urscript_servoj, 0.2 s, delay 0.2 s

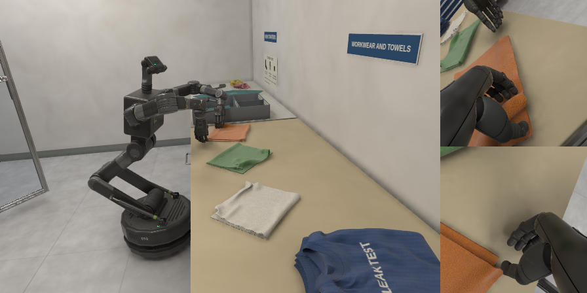R joints 125 35 -112 116 105 -71 168, 436 -71 843, 3 65 -76, -4 -76 -65, 26, tips 15 26 124, 21 67 126, 4 67 125, -12 67 122, -28 69 109. L joints 106 62 -99 102 126 -62 -63, 463 210 824, 0 -5 -100, 4 100 -5, 48, tips 15 -15 124, 21 -79 126, 4 -79 125, -13 -79 122, -28 -81 109. Torso joints 163. Base. Camera 802 -1726 1458, -16 91 -37, 99 15 -6
servoj([2.1753, 0.6107, -1.9611, 2.0263, 1.8239, -1.2421, 2.9330]) # right
rq_move(186) # right
set_thumb([0.015, 0.026, 0.124]) # right
set_index([0.021, 0.067, 0.126]) # right
set_middle([0.004, 0.067, 0.125]) # right
set_ring([-0.012, 0.067, 0.122]) # right
set_little([-0.028, 0.069, 0.109]) # right
servoj([1.8444, 1.0753, -1.7286, 1.7825, 2.1959, -1.0866, -1.0926]) # left
rq_move(126) # left
set_thumb([0.015, -0.015, 0.124]) # left
set_index([0.021, -0.079, 0.126]) # left
set_middle([0.004, -0.079, 0.125]) # left
set_ring([-0.013, -0.079, 0.122]) # left
set_little([-0.028, -0.081, 0.109]) # left
set_torso([0.163])
set_base([0.000, 0.000, 0.0000])

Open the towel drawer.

servoj([2.1805, 0.6157, -1.9593, 2.0260, 1.8319, -1.2477, 2.9267]) # right
set_thumb([0.016, 0.026, 0.124]) # right
set_ring([-0.012, 0.068, 0.122]) # right
servoj([1.8497, 1.0732, -1.7257, 1.7797, 2.1993, -1.0939, -1.0885]) # left
rq_move(127) # left
set_middle([0.004, -0.080, 0.125]) # left
set_little([-0.027, -0.081, 0.110]) # left
set_torso([0.165])
set_base([0.000, 0.000, 0.0002])
